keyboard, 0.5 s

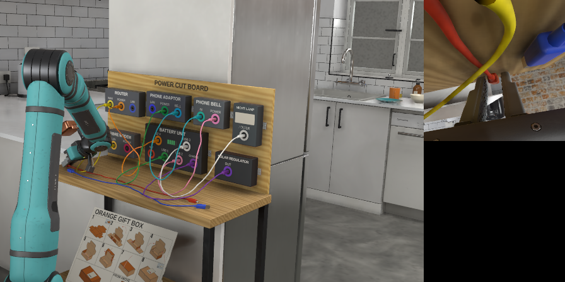R -539 530 2052, -65 57 50, -61 0 -79, 19. Camera 545, 1 20 98, 100 -4 0

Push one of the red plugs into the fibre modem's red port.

> r18 s6 x19
